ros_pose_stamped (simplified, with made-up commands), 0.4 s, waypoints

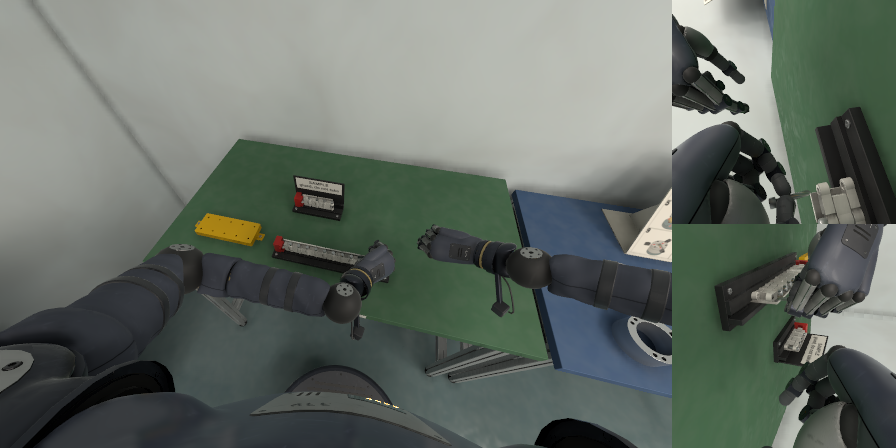R 493 -201 111, 76 6 -64, -7 100 0, 25, tips 15 19 124, 15 74 125, 7 44 74, -10 40 66, -22 39 59. L 456 -46 78, 79 21 -58, -31 95 -8, 0, tips 18 -37 107, 20 -52 108, 6 -44 67, -10 -42 60, -22 -40 54. Base. Head 7 54. Camera 123 8 651, 59 7 -81, 12 -99 0
right_pose: {position: {x: 0.4935, y: -0.2011, z: 0.1107}, orientation: {x: -0.034, y: 0.905, z: 0.016, w: 0.423}}
right_gripper: {position: 0.0250}
right_thumb: {thumb_x: 0.0148, thumb_y: 0.0191, thumb_z: 0.1244}
right_index: {index_x: 0.0151, index_y: 0.0743, index_z: 0.1255}
right_middle: {middle_x: 0.0067, middle_y: 0.0439, middle_z: 0.0736}
right_ring: {ring_x: -0.0099, ring_y: 0.0402, ring_z: 0.0657}
right_little: {little_x: -0.0216, little_y: 0.0394, little_z: 0.0594}
left_pose: {position: {x: 0.4561, y: -0.0464, z: 0.0778}, orientation: {x: -0.160, y: 0.874, z: 0.037, w: 0.458}}
left_gripper: {position: 0.0000}
left_thumb: {thumb_x: 0.0183, thumb_y: -0.0369, thumb_z: 0.1068}
left_index: {index_x: 0.0197, index_y: -0.0517, index_z: 0.1083}
left_middle: {middle_x: 0.0064, middle_y: -0.0443, middle_z: 0.0669}
left_ring: {ring_x: -0.0097, ring_y: -0.0418, ring_z: 0.0596}
left_little: {little_x: -0.0216, little_y: -0.0403, little_z: 0.0541}
base: {forward: 0.0000, left: 0.0000, turn_left: 0.000}
head: {pan: 0.115, tilt: 0.936}

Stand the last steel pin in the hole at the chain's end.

right_pose: {position: {x: 0.4934, y: -0.2006, z: 0.1112}, orientation: {x: -0.034, y: 0.905, z: 0.016, w: 0.423}}
right_gripper: {position: 0.0257}
right_thumb: {thumb_x: 0.0147, thumb_y: 0.0194, thumb_z: 0.1244}
right_index: {index_x: 0.0150, index_y: 0.0750, index_z: 0.1256}
right_middle: {middle_x: 0.0067, middle_y: 0.0438, middle_z: 0.0728}
right_ring: {ring_x: -0.0099, ring_y: 0.0403, ring_z: 0.0652}
right_little: {little_x: -0.0214, little_y: 0.0394, little_z: 0.0594}
left_pose: {position: {x: 0.4565, y: -0.0458, z: 0.0734}, orientation: {x: -0.158, y: 0.874, z: 0.035, w: 0.458}}
left_gripper: {position: 0.0009}
left_thumb: {thumb_x: 0.0183, thumb_y: -0.0389, thumb_z: 0.1058}
left_index: {index_x: 0.0201, index_y: -0.0481, index_z: 0.1061}
left_middle: {middle_x: 0.0064, middle_y: -0.0444, middle_z: 0.0677}
left_ring: {ring_x: -0.0097, ring_y: -0.0419, ring_z: 0.0597}
left_little: {little_x: -0.0207, little_y: -0.0398, little_z: 0.0546}
base: {forward: -0.0001, left: 0.0000, turn_left: -0.001}
